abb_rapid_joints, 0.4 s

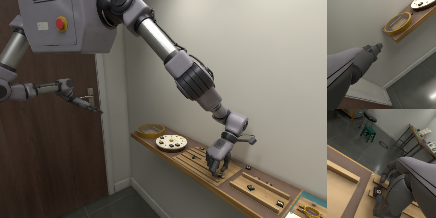R joints -20 46 73 66 -96 -161, 107 -562 16, -3 1 -100, -81 59 3, 16, tips 15 25 109, 23 67 110, 5 44 74, -11 40 66, -27 38 59. L joints -40 10 131 27 -58 -33, 241 239 108, 0 0 -100, -82 57 0, 29, tips 56 -104 75, 30 -143 96, 5 -153 102, -20 -145 97, -44 -123 85. Torso joints 660. Base. Camera -555 -583 466, 90 35 -28, 36 -93 0
T_ROB_R: MoveAbsJ [-20.2,46.3,73.4,65.6,-95.7,-161.0], vmax, fine, tool0;
T_ROB_R: g_MoveTo 15.7;
T_ROB_R: Set_thumb [15.1,24.8,108.6];
T_ROB_R: Set_index [22.8,67.5,109.6];
T_ROB_R: Set_middle [5.0,43.5,73.8];
T_ROB_R: Set_ring [-11.3,40.1,66.1];
T_ROB_R: Set_little [-27.1,37.9,59.4];
T_ROB_L: MoveAbsJ [-39.5,10.2,130.9,27.2,-58.5,-33.3], vmax, fine, tool0;
T_ROB_L: g_MoveTo 29.3;
T_ROB_L: Set_thumb [55.6,-103.8,74.7];
T_ROB_L: Set_index [30.3,-142.9,96.4];
T_ROB_L: Set_middle [5.0,-153.4,102.4];
T_ROB_L: Set_ring [-20.1,-144.7,97.2];
T_ROB_L: Set_little [-44.4,-122.5,85.1];
Set_torso [660.5];
Set_base [0.0,0.0,0.0];

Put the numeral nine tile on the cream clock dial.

T_ROB_R: MoveAbsJ [-18.3,44.5,70.5,63.3,-95.6,-162.7], vmax, fine, tool0;
T_ROB_R: g_MoveTo 15.8;
T_ROB_R: Set_thumb [15.1,24.2,108.5];
T_ROB_R: Set_index [23.0,67.5,109.5];
T_ROB_R: Set_ring [-11.5,40.1,66.2];
T_ROB_R: Set_little [-27.4,37.9,59.5];
T_ROB_L: g_MoveTo 28.8;
T_ROB_L: Set_thumb [55.4,-103.9,74.6];
T_ROB_L: Set_index [30.0,-142.8,96.6];
T_ROB_L: Set_middle [5.0,-152.9,102.9];
T_ROB_L: Set_ring [-20.1,-144.6,97.3];
T_ROB_L: Set_little [-44.2,-122.8,85.3];
Set_base [0.0,0.1,0.0];
